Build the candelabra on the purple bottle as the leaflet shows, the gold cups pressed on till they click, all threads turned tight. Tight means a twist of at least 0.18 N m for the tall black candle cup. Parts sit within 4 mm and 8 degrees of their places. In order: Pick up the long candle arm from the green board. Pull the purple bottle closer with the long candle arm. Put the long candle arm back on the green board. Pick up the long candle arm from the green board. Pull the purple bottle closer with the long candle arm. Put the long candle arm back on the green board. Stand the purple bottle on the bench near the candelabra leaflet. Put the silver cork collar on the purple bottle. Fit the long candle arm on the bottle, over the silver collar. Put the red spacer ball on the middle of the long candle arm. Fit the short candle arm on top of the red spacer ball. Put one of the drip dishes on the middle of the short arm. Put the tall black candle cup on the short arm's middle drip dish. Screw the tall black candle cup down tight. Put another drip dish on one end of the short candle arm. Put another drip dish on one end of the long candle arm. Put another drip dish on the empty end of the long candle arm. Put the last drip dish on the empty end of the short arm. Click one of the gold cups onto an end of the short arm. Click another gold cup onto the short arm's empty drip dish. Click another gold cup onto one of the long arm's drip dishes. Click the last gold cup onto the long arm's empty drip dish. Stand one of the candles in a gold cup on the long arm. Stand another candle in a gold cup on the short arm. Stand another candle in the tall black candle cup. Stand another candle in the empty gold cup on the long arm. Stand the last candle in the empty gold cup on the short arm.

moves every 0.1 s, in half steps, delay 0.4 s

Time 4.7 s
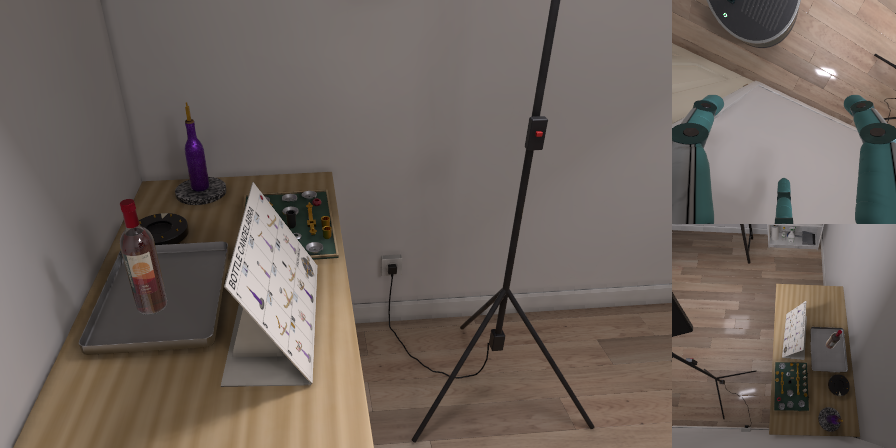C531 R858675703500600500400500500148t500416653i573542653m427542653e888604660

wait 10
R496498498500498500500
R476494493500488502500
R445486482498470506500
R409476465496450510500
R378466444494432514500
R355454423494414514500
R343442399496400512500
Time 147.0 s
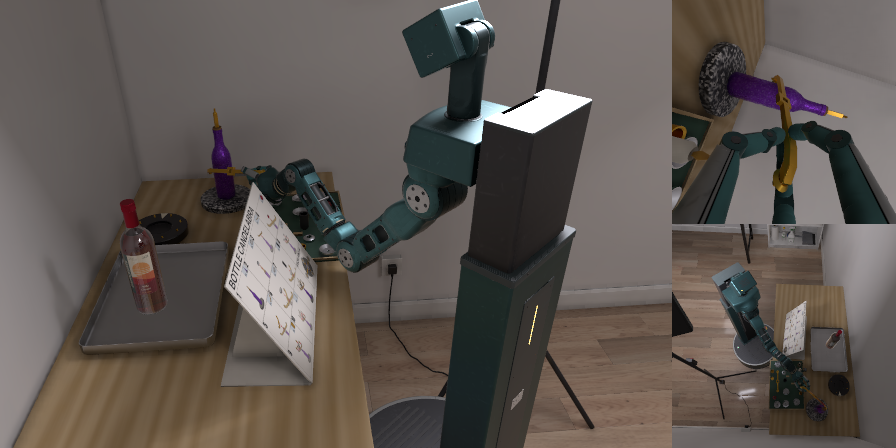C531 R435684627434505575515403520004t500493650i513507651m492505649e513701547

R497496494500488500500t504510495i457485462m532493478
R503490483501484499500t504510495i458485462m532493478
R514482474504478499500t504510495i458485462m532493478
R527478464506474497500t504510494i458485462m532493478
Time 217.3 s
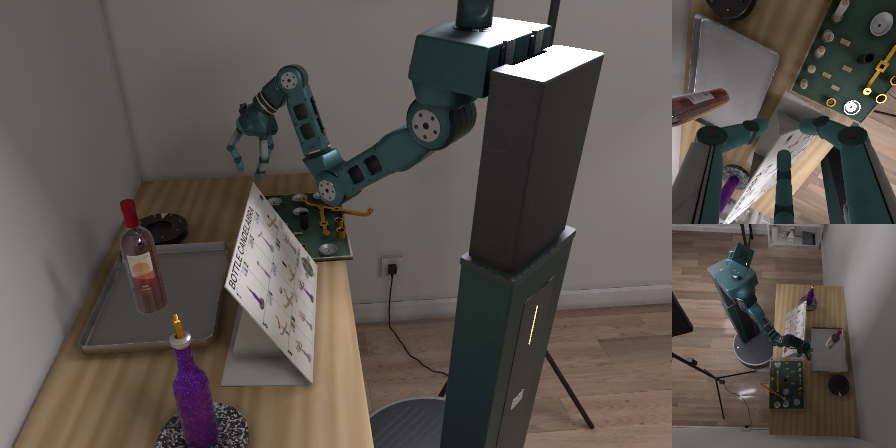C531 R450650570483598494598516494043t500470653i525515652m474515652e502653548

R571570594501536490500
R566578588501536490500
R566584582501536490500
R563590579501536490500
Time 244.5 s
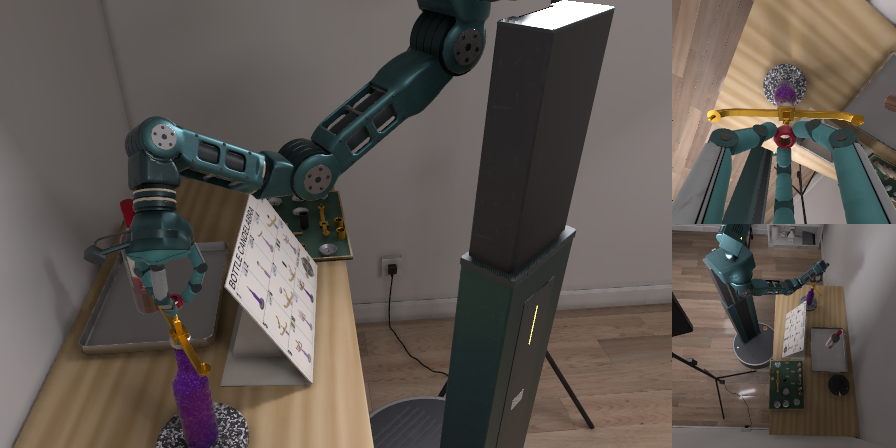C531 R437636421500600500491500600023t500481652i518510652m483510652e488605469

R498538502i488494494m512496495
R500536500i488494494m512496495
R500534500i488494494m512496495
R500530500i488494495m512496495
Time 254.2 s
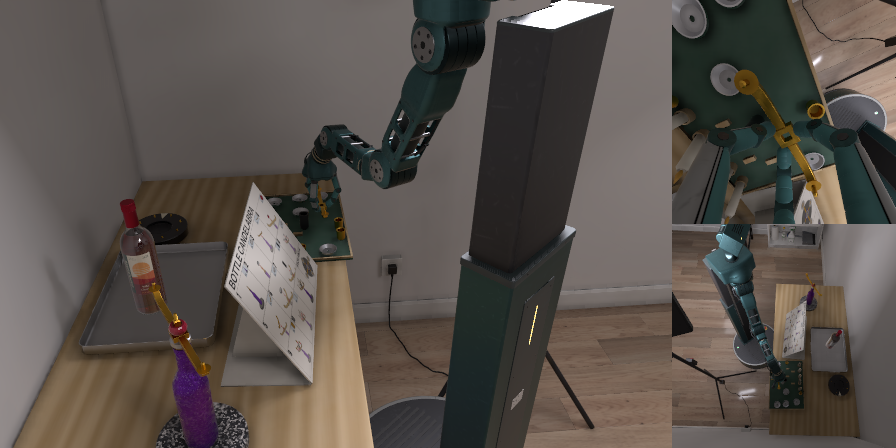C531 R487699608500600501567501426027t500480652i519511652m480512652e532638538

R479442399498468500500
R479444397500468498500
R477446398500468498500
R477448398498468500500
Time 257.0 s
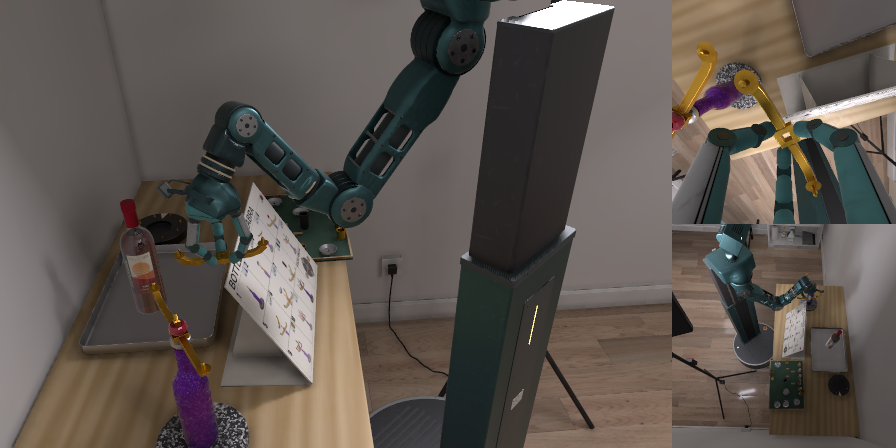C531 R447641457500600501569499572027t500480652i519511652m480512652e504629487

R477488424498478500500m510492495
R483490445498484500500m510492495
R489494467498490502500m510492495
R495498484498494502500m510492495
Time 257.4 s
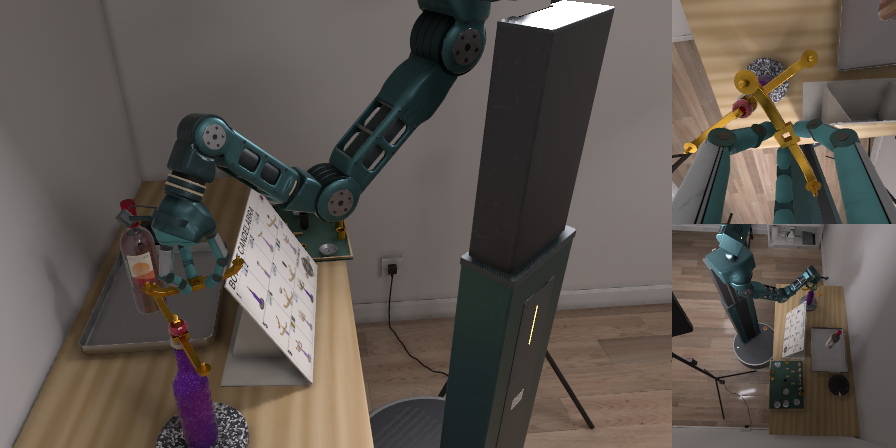C531 R441639434500600501551499586027t500480652i519511652m480512652e497619475

Rm510492495
Rm510492495
Rm510492495
Rm510492495
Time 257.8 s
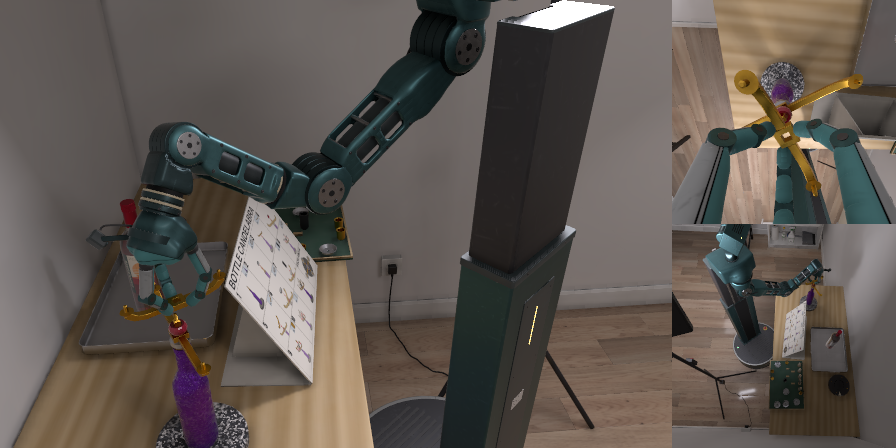C531 R437637422500600501540499591027t500480652i519511652m480512652e493611469

Rm510492495
Rm510492495
R500500502m510492495
Rm510492495
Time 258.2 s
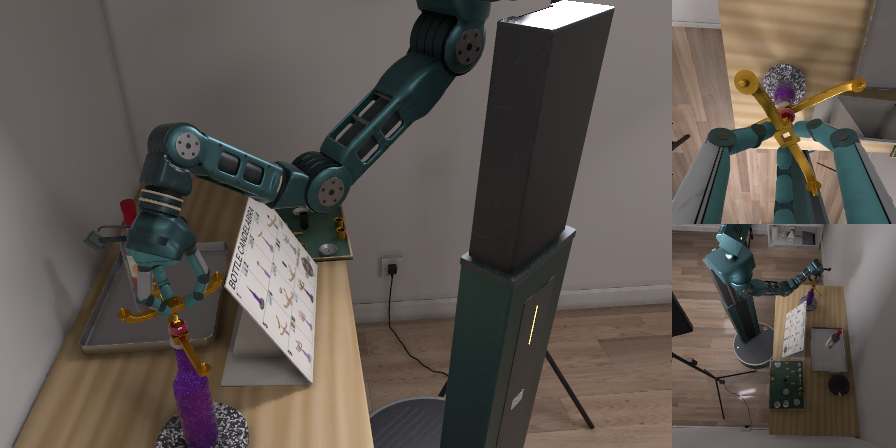C531 R437637421500600500539500592027t500480652i519511652m480512652e493611468

Rm510492495
Rm510492495
Rm510492495
R498508500m510492495
R496522498m510492495
R496532498500502498500m510492495
R498530500m510492495
R500526500m510492495
R500522500m510492495
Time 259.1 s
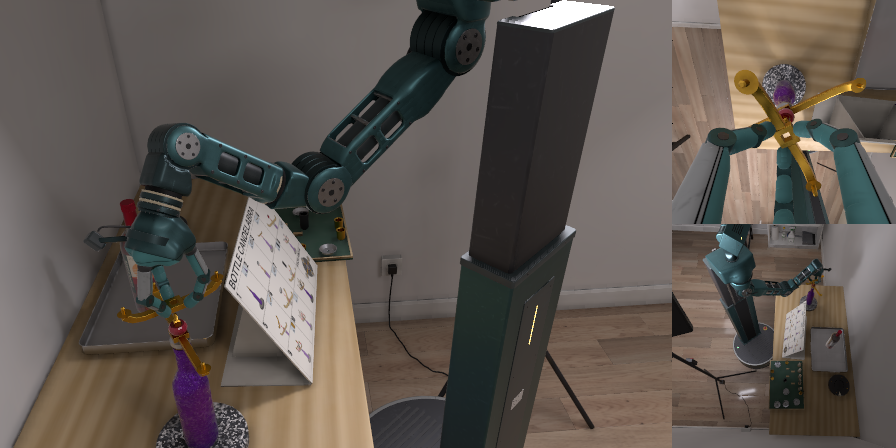C531 R437637421500600500539500592027t500480652i519511652m480512652e493611469

R502516500i489494495m510492495
R500508500i490495495m510492495
Rm510492495
Rm510492495
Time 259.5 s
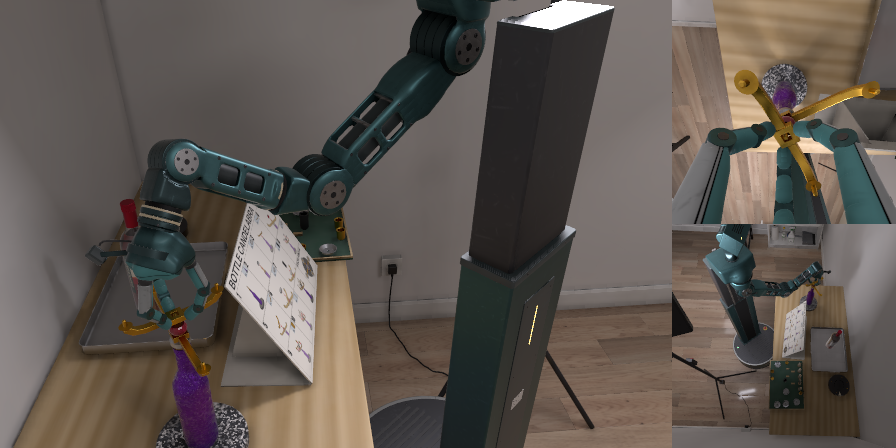C531 R436644421501600500540499592027t500480652i519511652m480512652e494613469

Rm510492496
Rt500504498i495497498m505496498
Rt500499500i500500501m501500500
Ri501500500m499500500
Rt500499500i501501500m499501500
Rt500498500i502501499m498501500
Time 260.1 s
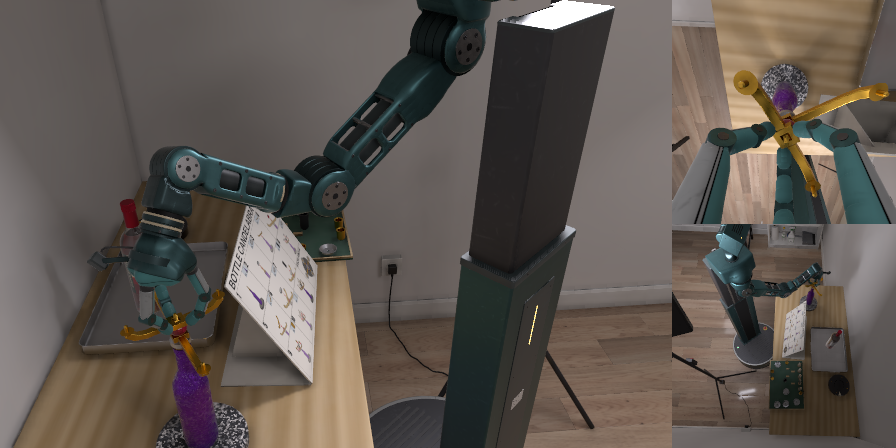C531 R436646421500600500540500592027t500480652i518510652m480512652e494613470

Rt500497500i502501500m498501500
Rt500495500i504502500m496502500
Rm498501500
hold
Rt500499500
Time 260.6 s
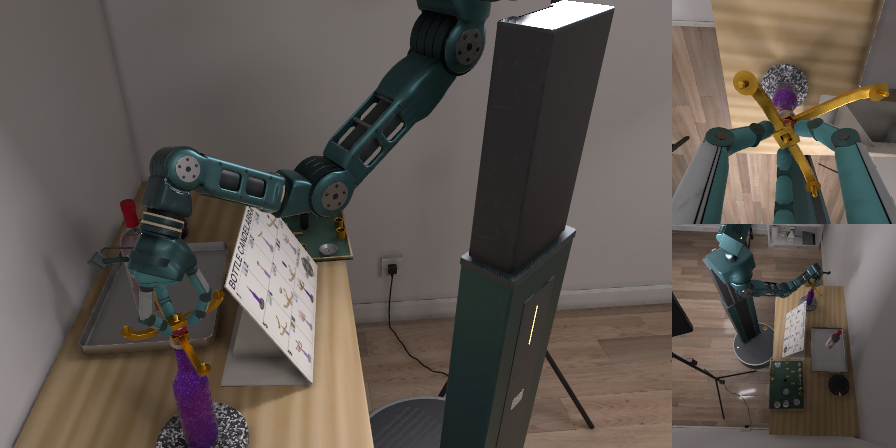C531 R436646421500600500540499592031t500477652i520512652m478513653e494613470

R500490504
R503472508498500500500
R508458527498502502500
R519454561498506502500
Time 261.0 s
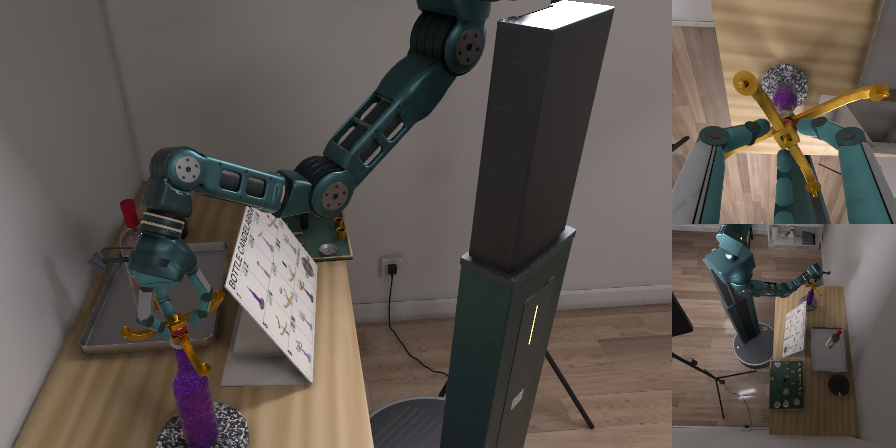C531 R436646421500600500540499592039t500472652i524514652m475514653e494613470

R528464594498510500500t500494500i505503500m495503500
R535480617498512498500t500492500i508504500m493504500
R539498627500512498500
R541512627502512498500
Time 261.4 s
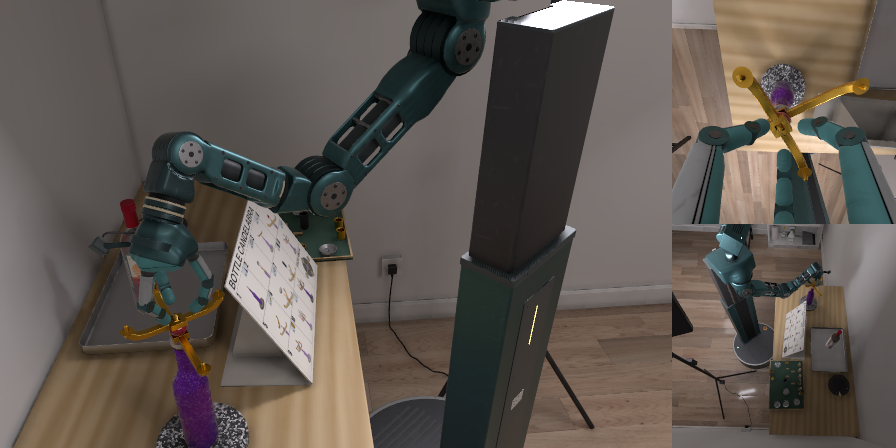C531 R437640425499600500541501591040t500472652i524514652m475514653e494614471

R543524625502512498500
R543532623502512498500
R543536623502510498500
R543540623502510498500
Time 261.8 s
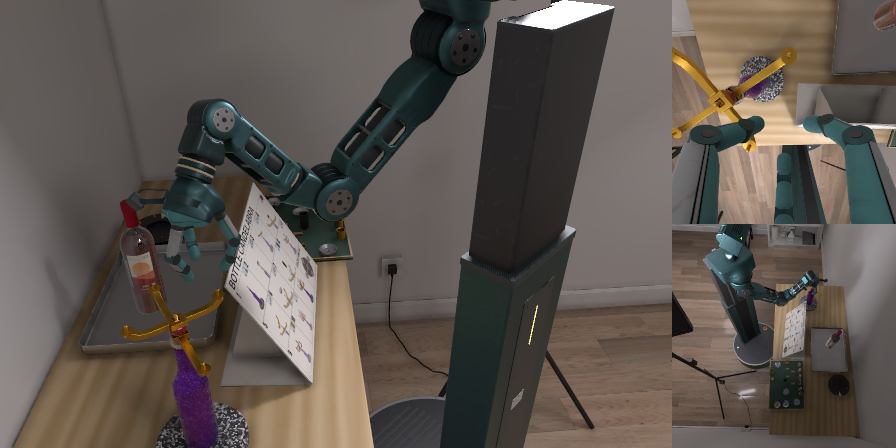C531 R444636448498600498548503588055t500465652i531518652m469518653e497623482

R543546621502510500500
R543550619502510500500
R542552615502510498500
R542554615502508498500
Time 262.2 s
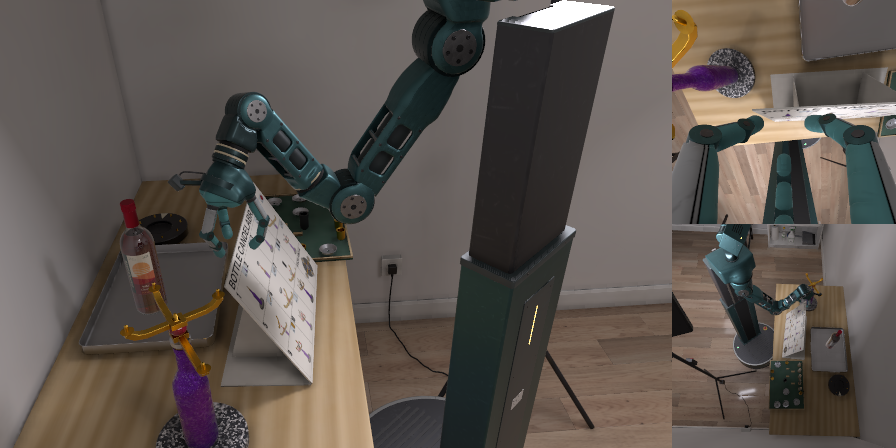C531 R453643473499600498555502583056t500464652i531518652m468518653e506633496

R540556613502508500500
R540558613502508500500
R540560611502508498500
R540562611502508498500
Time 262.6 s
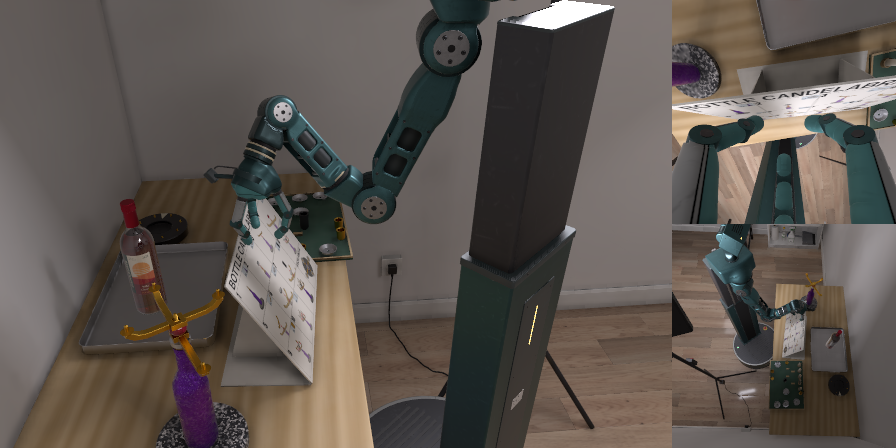C531 R462653498499600498561502579056t500464652i532518652m468518653e520640508

R540564609502508500500
R540566607502508500500
R540570607502508498500
R540572605502508498500
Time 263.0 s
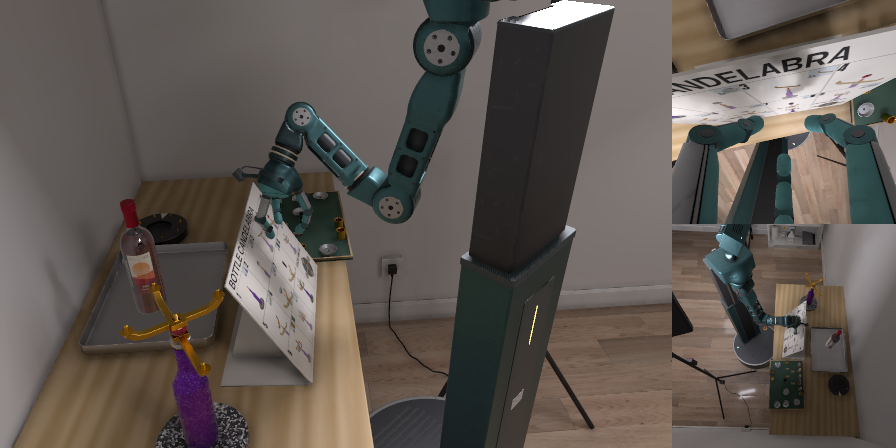C531 R470665521499600499565502576056t500464652i532518652m468518653e532644513

R537574603502508498500
R537576603504508500500
R537574599504508500500
R536570593504508500500
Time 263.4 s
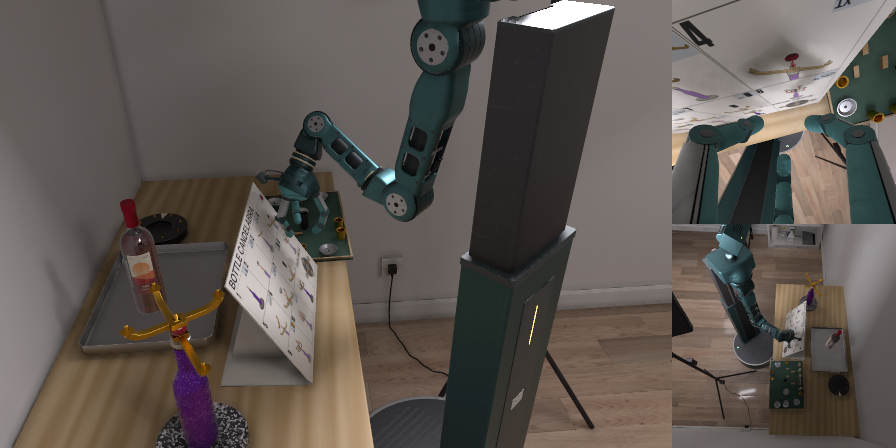C531 R479679543499600498570502572056t500464652i532518652m468518653e538645516

R531562582502508498500
R524552568502506498500
R519538553
R513526535502502500500
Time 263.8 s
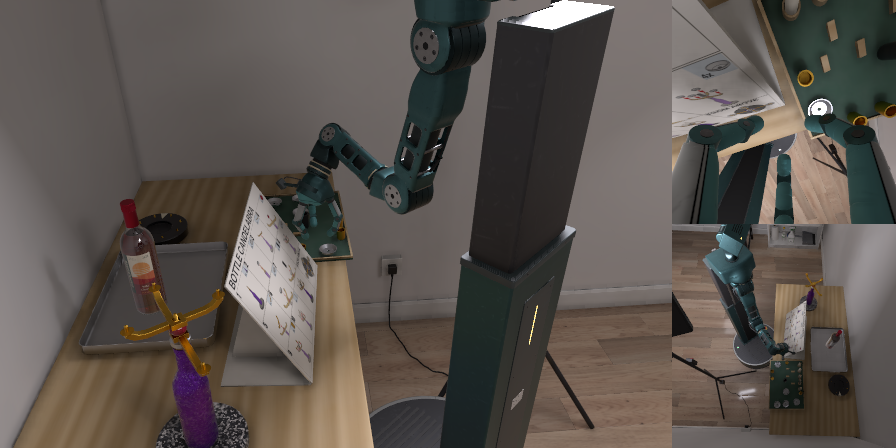C531 R487695564499600499574501568056t500464652i532518652m468518653e539644522

R508516519502502500500
R503506508
hold
hold
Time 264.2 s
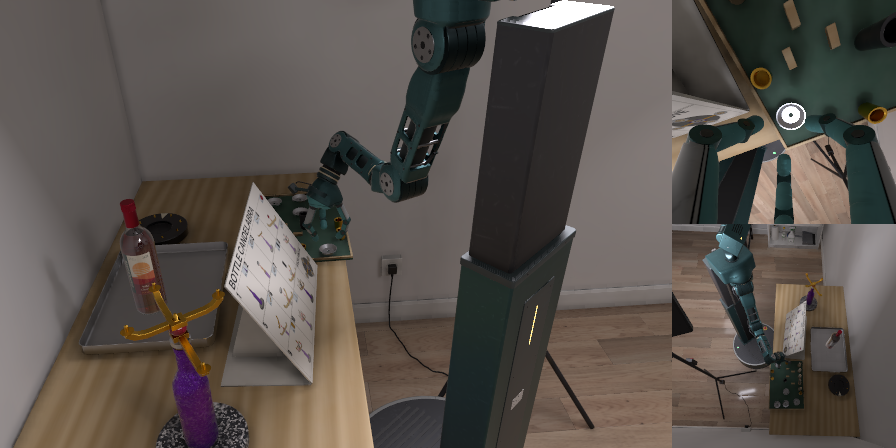C531 R492705577500600499576500565056t500464652i532518652m468518653e537642531

hold
R500512500
R500526500
R500540500
R498544500
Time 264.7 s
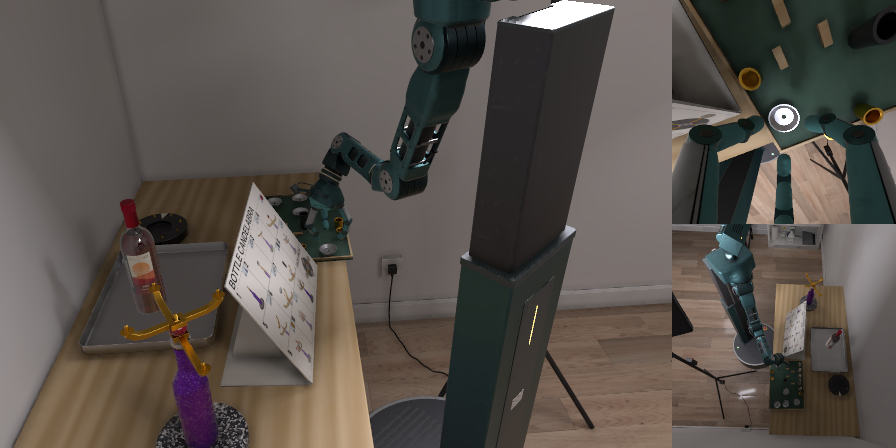C531 R493706579500600500577500564056t500464652i532518652m468518653e537641532

R498540500
R500532500t500502500i498499500m503498500
R500522500t500505500i496498500m505497500
R500512500i496498500
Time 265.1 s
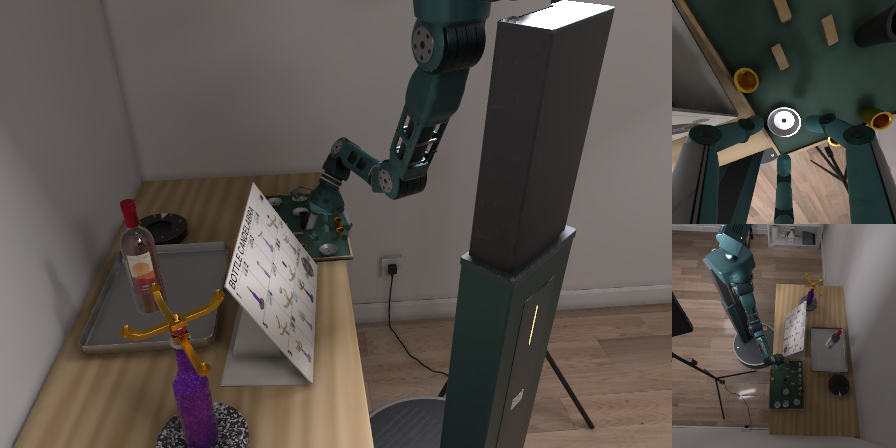C531 R493711579500600500577500564056t500464652i532518652m468518653e537641533

R500506500t500504500i496498500m505497500
Rt500504500i496498500m505497500
Rt500502500i497498499m503498499
Rt500505498i493496497m507496497
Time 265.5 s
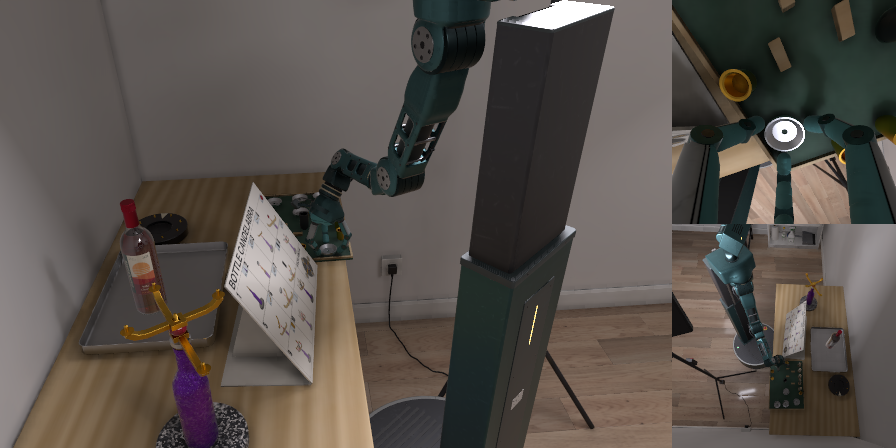C531 R492718579500600500577500564052t500466652i530517652m471517653e536640535

Rt500506497i491495496m509495496
Rt500506498i492495497
hold
hold
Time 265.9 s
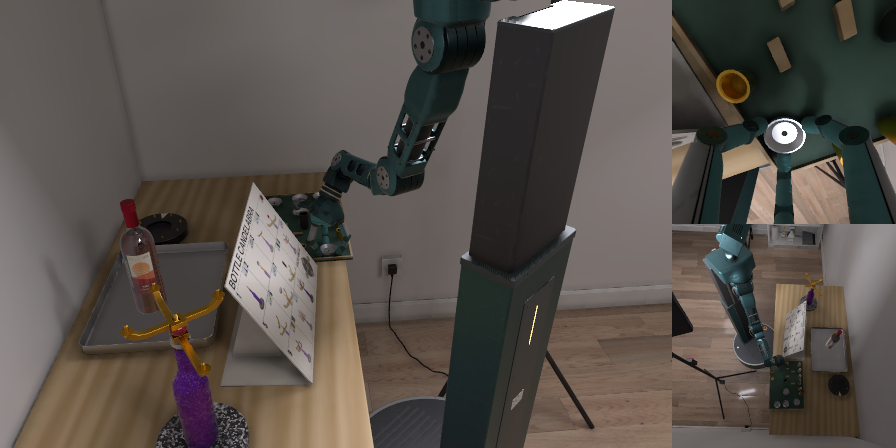C531 R492719579500600500577500564046t500469653i528516653m473515653e536640535

R500480498
R497456492
R490430475500498500500
R480412454500496500500
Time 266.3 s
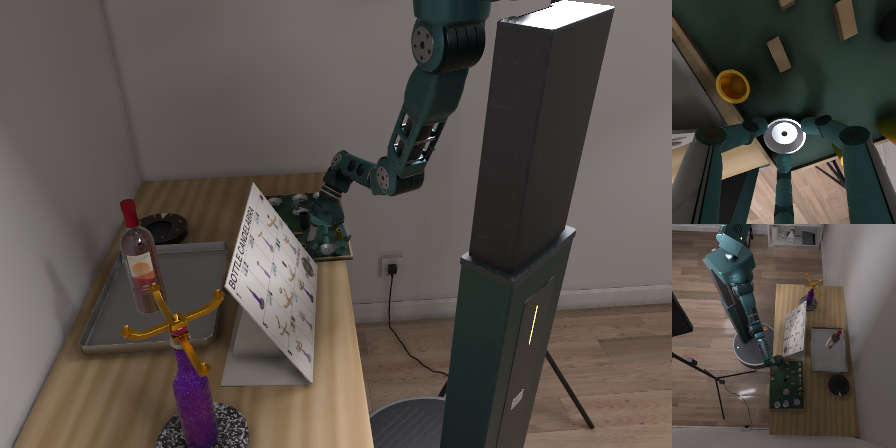C531 R492719579500600500577500564045t500470652i527516652m474515652e536640535

R472406430500494500500
R464408413500494500500
R461416401498492498500
R461420397498492498500
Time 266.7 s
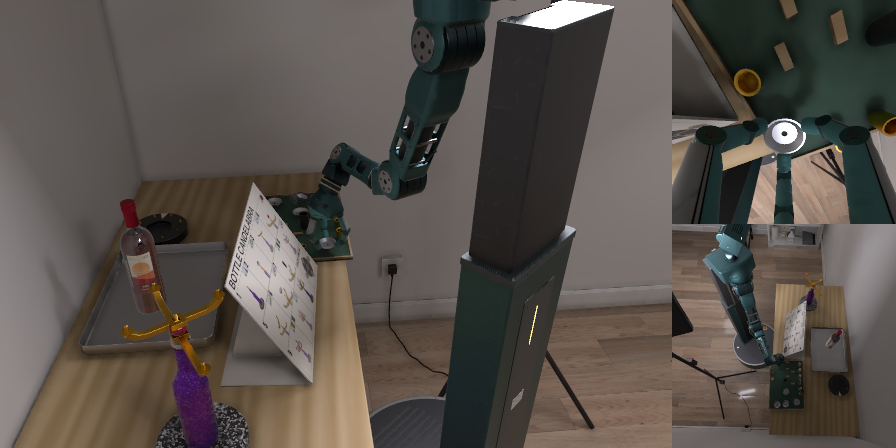C531 R491711577500600500576500565045t500470652i527516652m474515652e537642531

R460424393498492500500
R460426391498490500500
R462430389498490500500
R462432387498490500500
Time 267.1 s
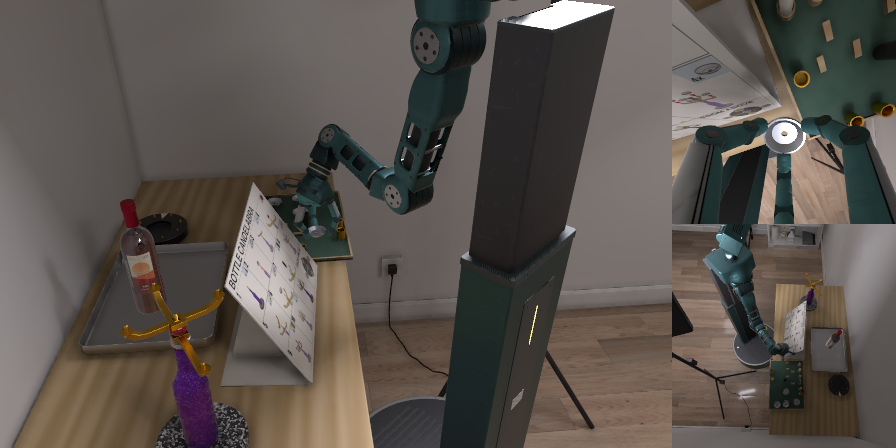C531 R485692560500600501573499568045t500470652i527516652m474515652e539644521

R462436385498492500500
R460436385498492500500
R460440385496490500500
R457442383496490500500
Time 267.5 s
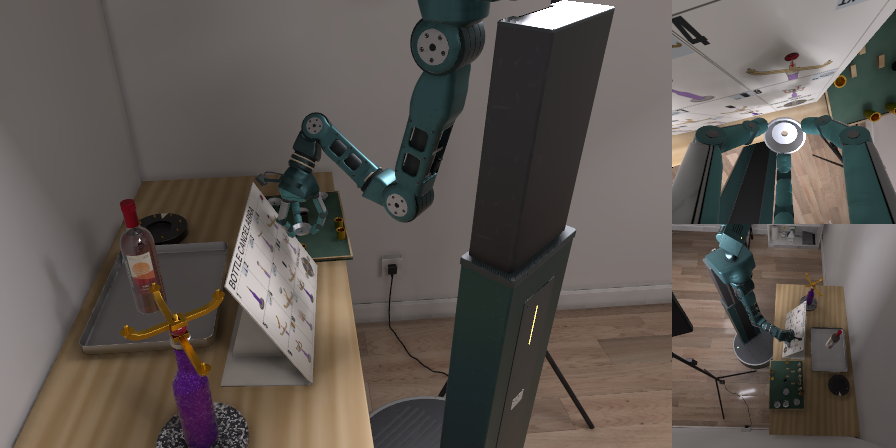C531 R477676538500600501569499573045t500470652i527516652m474515652e538645515

R457446381498490500500
R457446379498490500500
R457448379498490500500
R457452379498492500500
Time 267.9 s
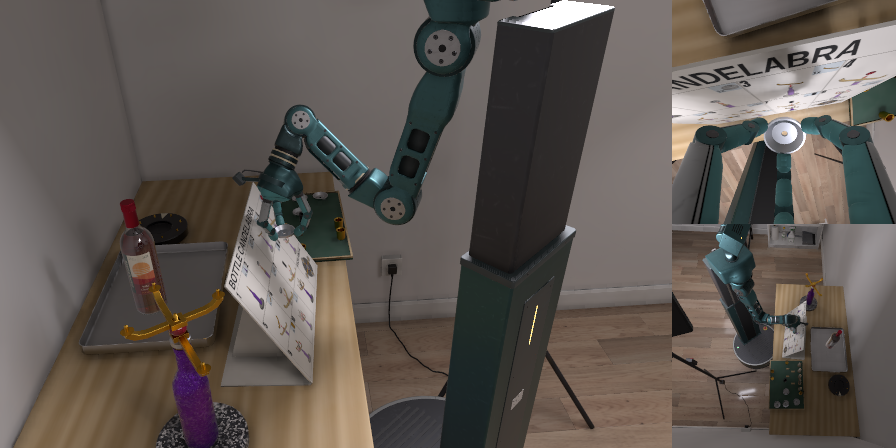C531 R469663514500600501564499577045t500470652i527516652m474515652e531644512

R457454379498492500500
R457456379498490502500i493495498m507495497
R457458379498490502500
R457458377498490502500
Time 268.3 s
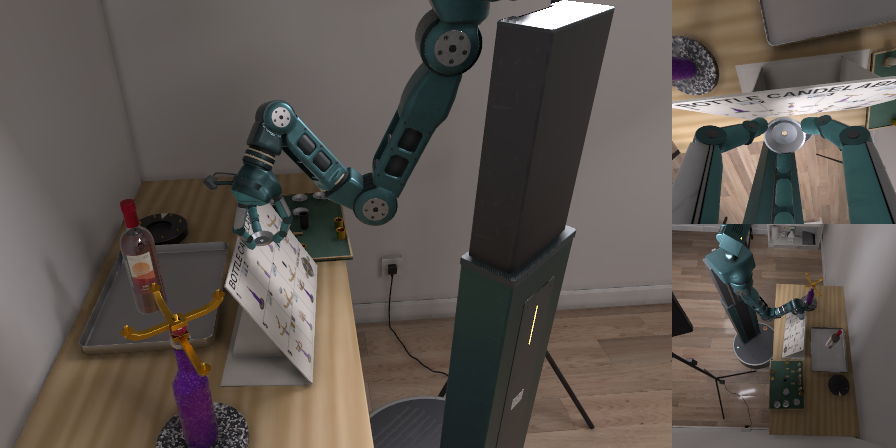C531 R460652490501600501558499581045t500470652i527516652m474515652e518640505

R457460377498490500500
R455462380500490500500i493495498
R458466385500492502500i493494498
R460468393498492502500i493494498
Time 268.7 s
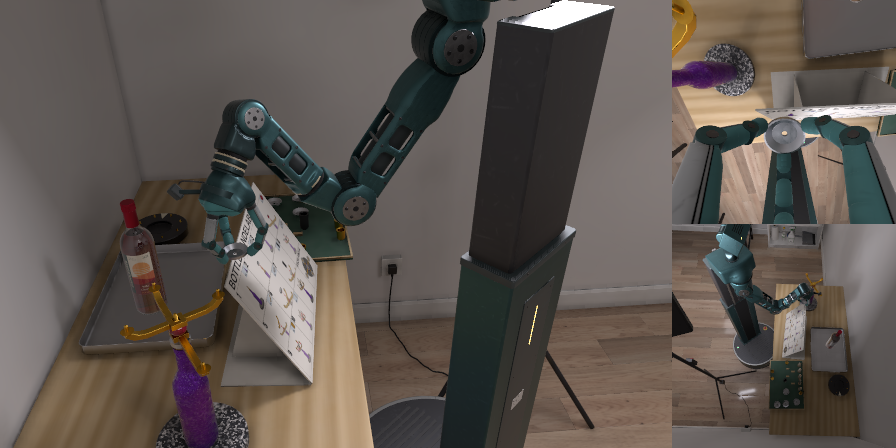C531 R451643465500600500553499585045t500470652i527516652m474515652e505632493

R466472409498492502500t500506498i493494497
R471476426498494502500i493494497
R481484449498496502500i493494497
R487490469i493494497
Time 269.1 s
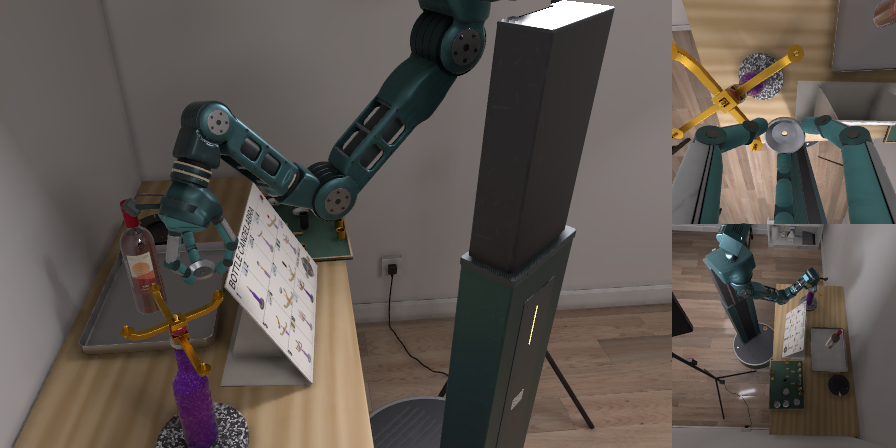C531 R443635440501600501547499588045t500470652i527516652m474515652e496619478

R493496487i493494497
Ri493494498m507495498
Ri494494498m507495498
Ri493494498m507495498
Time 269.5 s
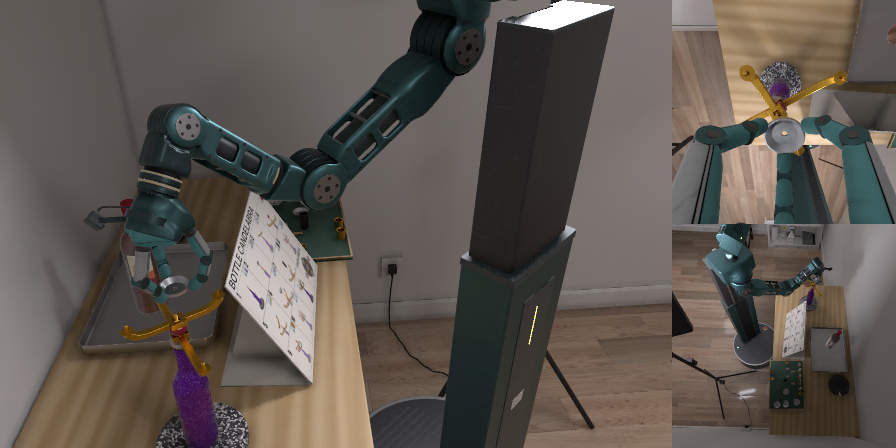C531 R437630423501600501543499590045t500470652i527516652m474515652e491609468

R500502500i493494497m507495497
R502516500i493494497m507495497
R502532500i493494497m507495497
R502544500i493494497m507495497
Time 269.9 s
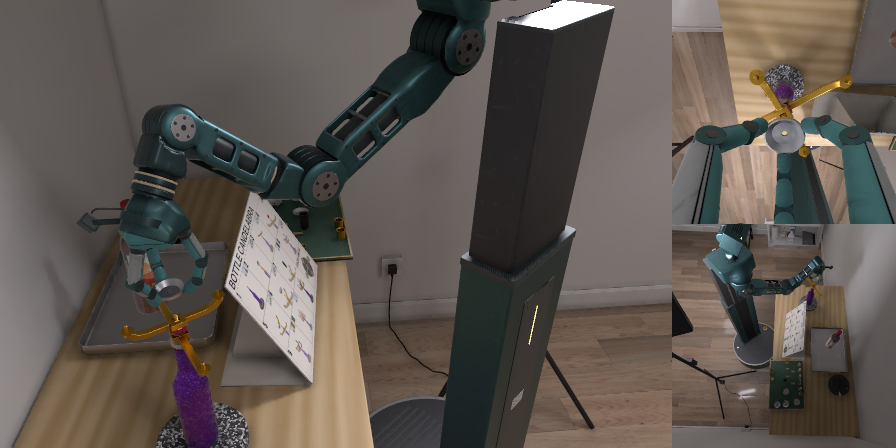C531 R436630422500600500543500590045t500470652i527516652m474515652e491607467

R502544500498500500500i494494498m507495498
R500536500i494494498m507495498
R500528500i494494498m507495498
R500520500i493494497m507495497
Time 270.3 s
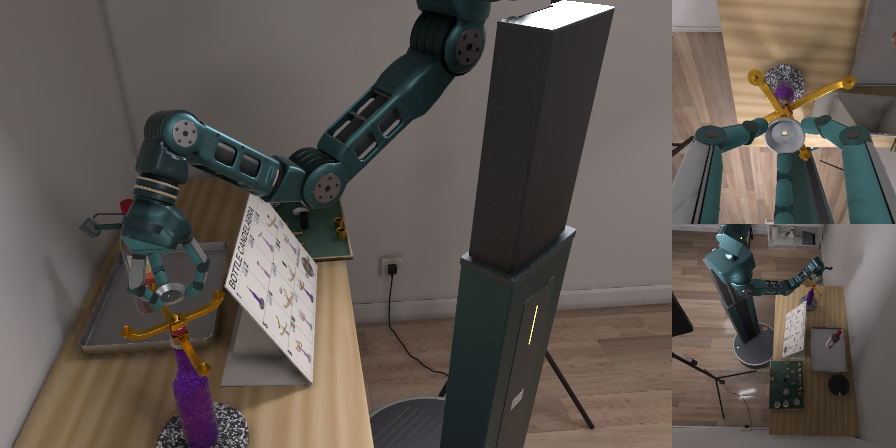C531 R436633421500600500543500590045t500470652i527516652m474515652e492609468

R500518500i493494497m507495497
R500512500i493494497m507495497
Ri494494498m507495498
Ri494494498m507495498
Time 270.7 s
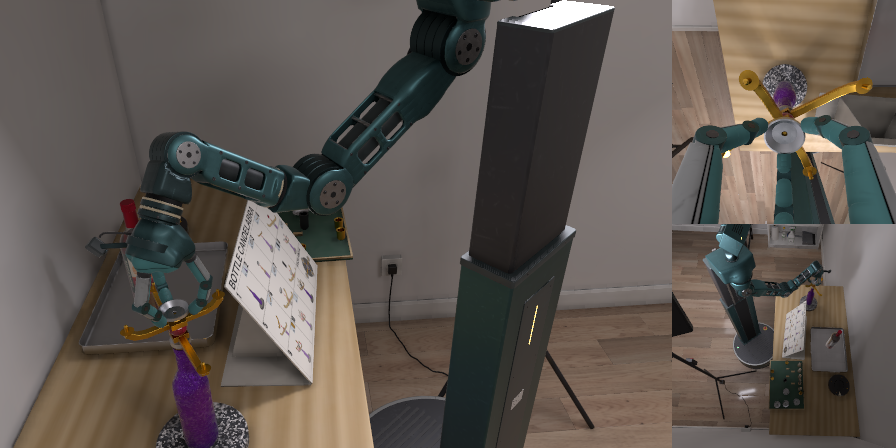C531 R436641421500600499543501590045t500470652i527516652m474515652e494613470

Ri494494498m507495498
Rt500504498i495496498m505496498
Rt500501500i498498500m502499500
Rt500499500i501500500m499500500
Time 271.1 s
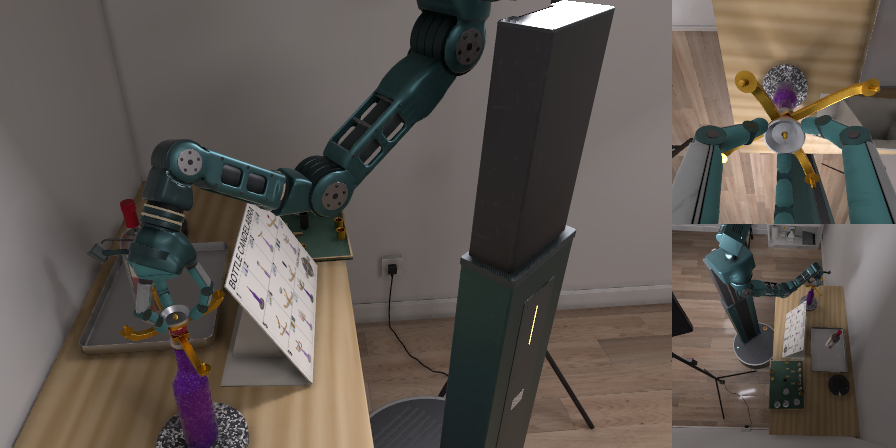C531 R436643421500600499543501590045t500470652i527516652m474515652e494613470

Rt500499500i501501500m499501500
Rt500498500i502501500m498501500
Rt500498500i502501500m498501500
Rt500497500i502501500m498501500
Rm497502500
Rt500498500i501501500
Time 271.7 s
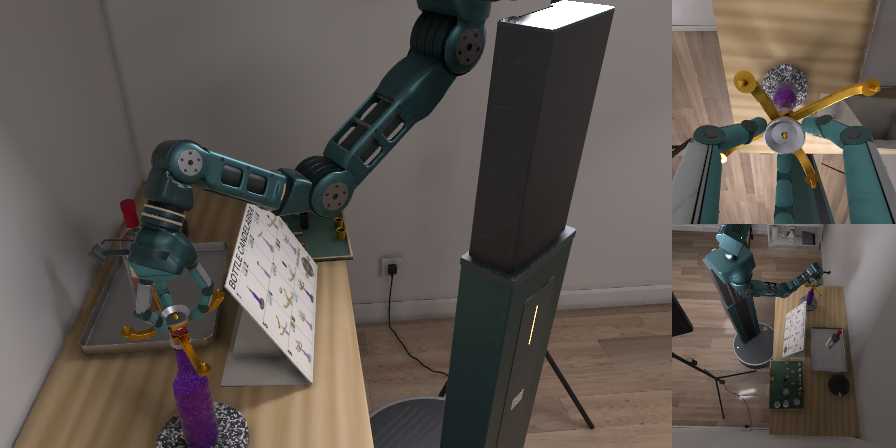C531 R436643421500600499543501590048t500468652i528516652m473516652e494614470

hold
R500496502
R501484510500502500500
R502470522500506500500
R505466556498514500500
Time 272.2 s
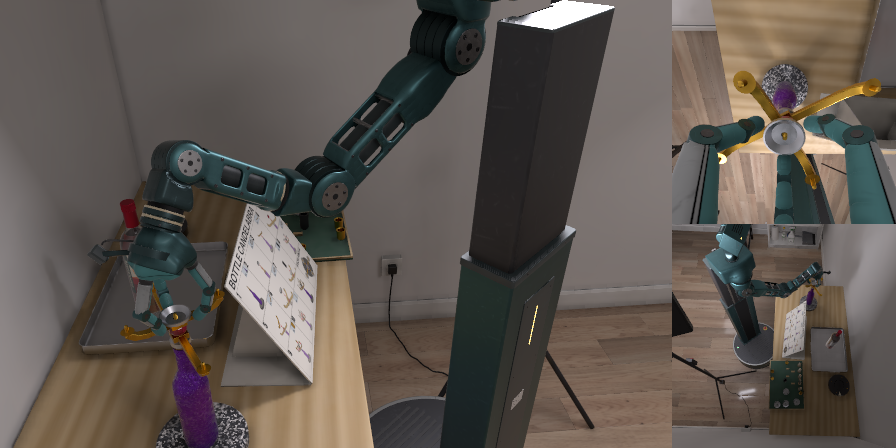C531 R436644421500600499543501590054t500465652i531518652m469518652e494614470

R508470590498524500500t500502500i498499500m502499500
R509482618500530500500t500504500i496498500m504497500
R510490632500534500500
R510500638502536498500t500504500i496498500m504497500
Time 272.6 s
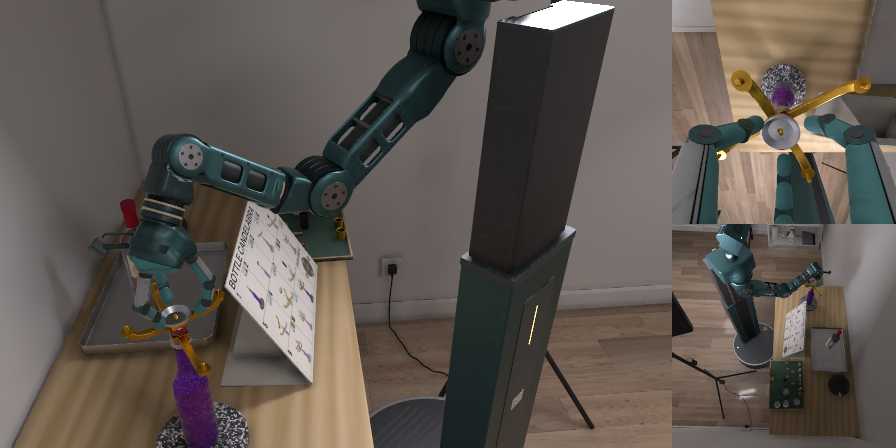C531 R436640423500600499544501590055t500464652i531518652m469518652e494614471

R510504636502538498500t500504500i496498500m504497500
R508508634502538498500t500504500i496498500m504498500
R508510634502536498500t500501500i498499499m502499499
R508514636502536500500t500504499i494496498m506496498
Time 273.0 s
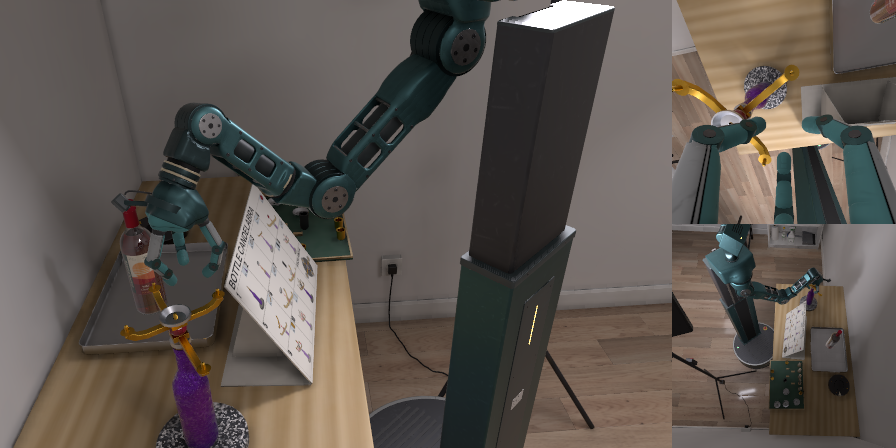C531 R438636445499600498561503579049t500468652i528516652m472516652e496621481

R508514636502536500500t500500501i499500500m501499500
R510516636502534500500t500503499i496498499m504498499
R510516634502534500500t500500501i502501501m498501501
R512516633502534500500
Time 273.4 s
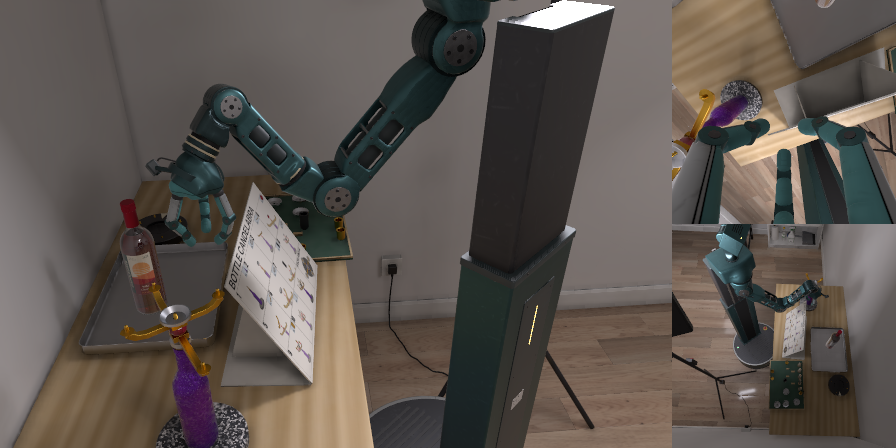C531 R440637473499600498580502561039t500472652i524514652m476514652e499628495

R514514631500534500500
R514514631500532500500
R516516633502532500500
R520518633502532500500
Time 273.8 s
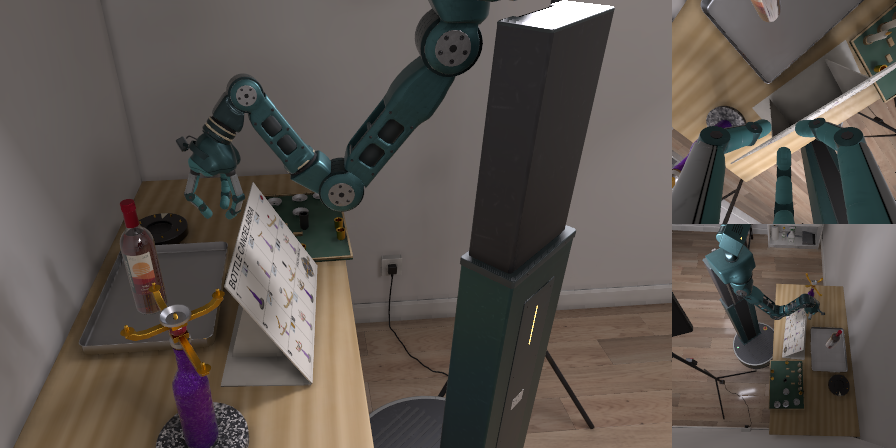C531 R442640501498600499592502539033t500474652i521512651m479512651e503632507

R522520631502532500500
R524524630502530500500
R526530628502528502500
R529540624500528502500
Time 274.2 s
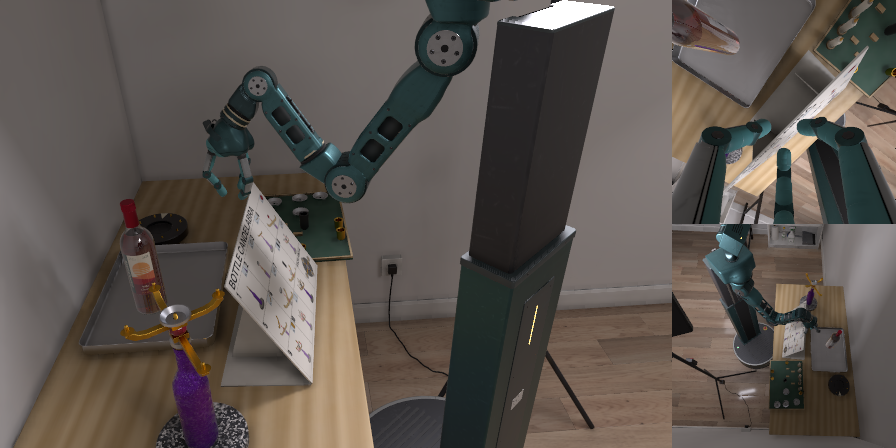C531 R445643528498600499599502516037t500473653i523513652m477513652e507633519

R533550618500528500500
R536564611502526500500
R537576603502524500500
R538586593502522500500
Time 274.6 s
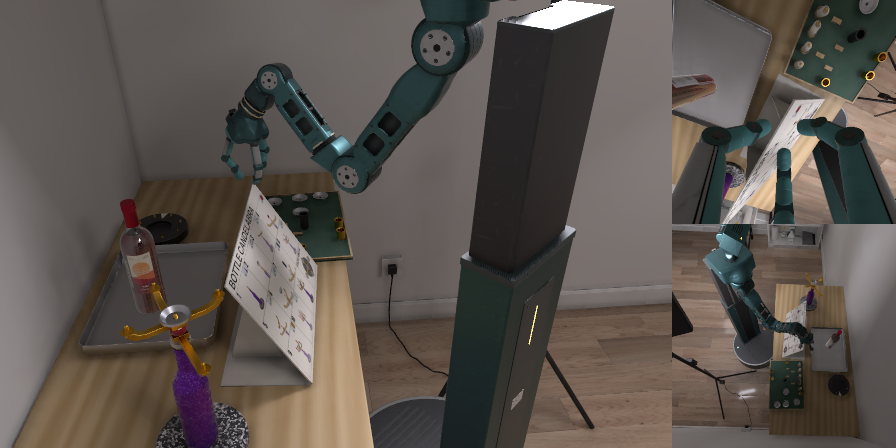C531 R449648555498600500600502494037t500473653i523513652m477513652e512634529

R540594585502522498500
R541600579502520498500
R541602575500518500500
R538598569500518500500
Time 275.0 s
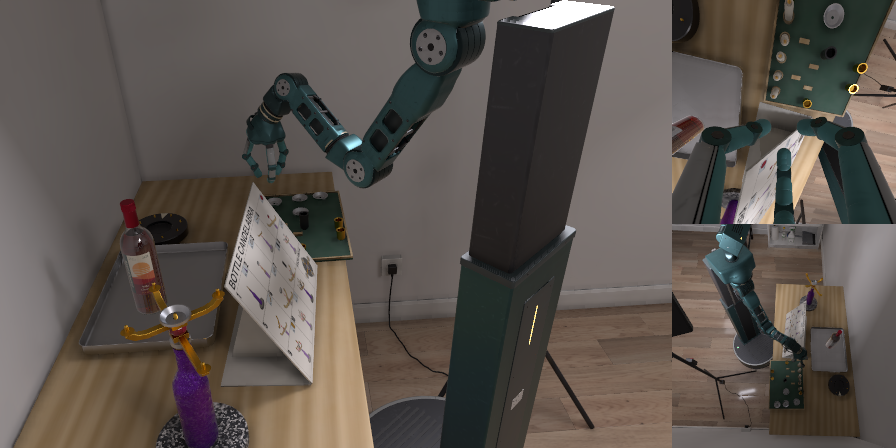C531 R457661579498600499597502475037t500473653i523513652m477513652e519634536

R536592565502516500500
R529580554502514500500
R522564542502510500500
R515544529502508500500
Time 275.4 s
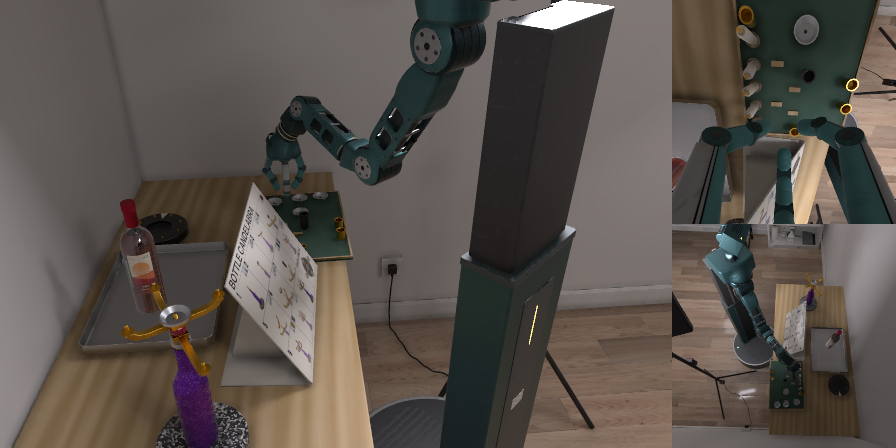C531 R465681596499600499592500462037t500473653i523513652m477513652e524635540

R510528519
R505514510502502500500
hold
hold
